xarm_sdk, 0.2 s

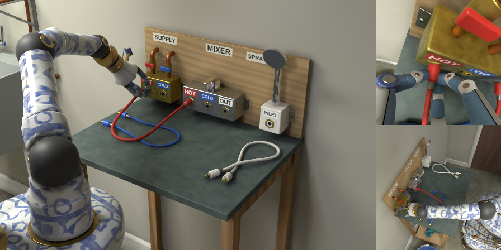R 665 326 67, 62 -18 -77, -14 -98 11, 7, tips 0 -24 144, 4 3 147, -5 3 148. Base. Camera -477 -826 763, 68 57 -46, 64 -77 -1
arm.set_servo_cartesian([664.6, 325.8, 66.5, 171.5, -39.0, -2.5])
arm.set_gripper_position(45)
arm.move_thumb(0.0, -24.5, 144.2)
arm.move_index(4.3, 2.7, 146.7)
arm.move_middle(-5.0, 2.7, 147.7)
base.move(0.0, 0.0, 0.0)

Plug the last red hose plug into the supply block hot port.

arm.set_servo_cartesian([664.4, 325.5, 65.8, 171.5, -39.6, -2.8])
arm.set_gripper_position(278)
arm.move_thumb(0.0, 8.9, 124.3)
arm.move_index(-36.0, -20.7, 97.5)
arm.move_middle(37.6, -21.9, 97.0)
base.move(0.4, 0.0, -0.1)
